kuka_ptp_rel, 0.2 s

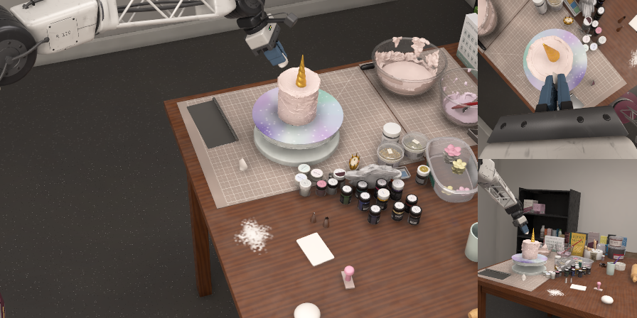R joints -21 20 15 71 -30 56 66, 1008 290 289, 45 -28 -85, -53 -85 0, 6. Camera 478 -1141 1405, 20 69 -70, 96 -29 -1

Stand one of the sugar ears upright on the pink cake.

PTP_REL {A1 0.14, A2 0.47, A3 -0.11, A4 -0.50, A5 0.11, A6 0.27, A7 -0.10}
GRIP(5.8)
